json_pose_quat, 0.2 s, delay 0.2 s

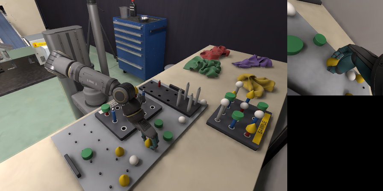R 570 -51 26, 0 0 -100, 100 0 0, 26, tips 13 20 105, 20 59 106, 5 59 105. Base. Camera 799 -297 514, -57 55 -61, 70 71 -1
{"arm": {"position": [0.570, -0.051, 0.026], "rotation": [0.001, -0.707, -0.707, -0.001], "gripper": 0.026, "thumb": [0.013, 0.020, 0.105], "index": [0.020, 0.059, 0.106], "middle": [0.005, 0.059, 0.105]}, "base": [0.000, 0.000, 0.000]}

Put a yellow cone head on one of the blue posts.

{"arm": {"position": [0.562, -0.048, 0.049], "gripper": 0.012, "thumb": [0.013, 0.026, 0.103], "index": [0.020, 0.056, 0.105], "middle": [0.005, 0.055, 0.104]}}
